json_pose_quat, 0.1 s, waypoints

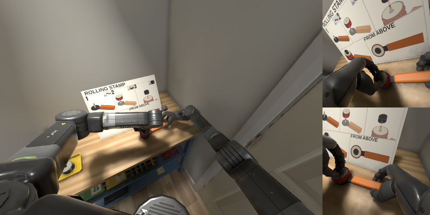R 535 110 19, -37 43 -83, 76 65 0, 23, tips 15 28 124, 23 65 125, 6 66 125, -11 43 56, -22 42 50. L 446 206 54, 0 -1 -100, -41 -91 1, 22, tips 16 -29 123, 23 -67 125, 6 -66 124, -10 -40 64, -21 -39 58. Base. Camera 72 19 661, 68 15 -71, 22 -98 0
{"right": {"position": [0.535, 0.110, 0.019], "rotation": [0.267, -0.398, -0.869, -0.123], "gripper": 0.023, "thumb": [0.015, 0.028, 0.124], "index": [0.023, 0.065, 0.125], "middle": [0.006, 0.066, 0.125], "ring": [-0.011, 0.043, 0.056], "little": [-0.022, 0.042, 0.050]}, "left": {"position": [0.446, 0.206, 0.054], "rotation": [0.003, 0.978, -0.209, 0.001], "gripper": 0.022, "thumb": [0.016, -0.029, 0.123], "index": [0.023, -0.067, 0.125], "middle": [0.006, -0.066, 0.124], "ring": [-0.010, -0.040, 0.064], "little": [-0.021, -0.039, 0.058]}, "base": [0.000, 0.000, 0.000]}

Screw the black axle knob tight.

{"right": {"position": [0.535, 0.110, 0.018], "rotation": [0.266, -0.403, -0.867, -0.123], "gripper": 0.007, "thumb": [0.016, 0.050, 0.117], "index": [0.022, 0.054, 0.122], "middle": [0.006, 0.057, 0.122], "ring": [-0.010, 0.043, 0.056]}, "left": {"position": [0.446, 0.207, 0.054], "rotation": [0.001, 0.889, -0.458, 0.003], "gripper": 0.007, "thumb": [0.020, -0.068, 0.104], "index": [0.020, -0.044, 0.117], "middle": [0.006, -0.046, 0.115], "ring": [-0.010, -0.040, 0.060], "little": [-0.020, -0.040, 0.055]}}
